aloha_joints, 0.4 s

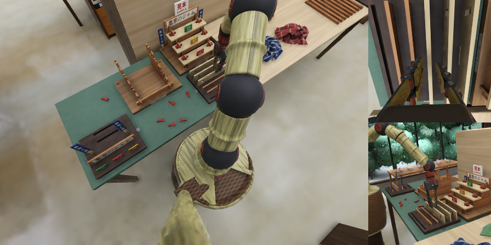R joints 44 28 31 80 0 41 -134, 484 -428 87, 0 1 -100, 100 0 0, 27. Torso joints 244. Base. Camera 23 154 908, 29 -20 -93, -57 -82 0
[0.759, 0.481, 0.550, 1.391, 0.006, 0.720, -2.339, 0.20, 0.244, 0.000, 0.000, 0.000]

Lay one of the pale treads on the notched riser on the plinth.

[0.760, 0.478, 0.554, 1.396, 0.014, 0.710, -2.345, 0.20, 0.244, 0.000, 0.000, 0.000]
